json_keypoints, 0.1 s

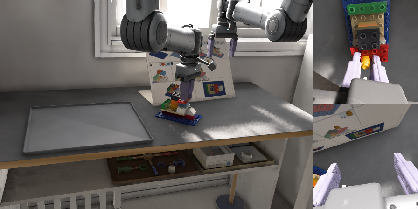R 486 -246 210, 0 0 -100, 0 -100 0, 94. L 309 -23 95, 0 0 -100, 55 -83 0, 20. Base. Camera -666 417 486, 88 -30 -38, -30 -95 6
{"right": {"points": [485.5, -246.1, 329.6, 485.5, -189.2, 209.6, 485.5, -303.2, 209.6]}, "left": {"points": [308.8, -23.1, 214.6, 320.0, -40.0, 94.6, 297.9, -6.9, 94.5]}, "base": [0.0, 0.0, 0.000]}

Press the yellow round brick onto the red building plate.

{"left": {"points": [308.9, -23.1, 214.6, 321.4, -41.9, 94.7, 296.9, -5.0, 94.6]}, "base": [-0.1, 0.2, 0.000]}
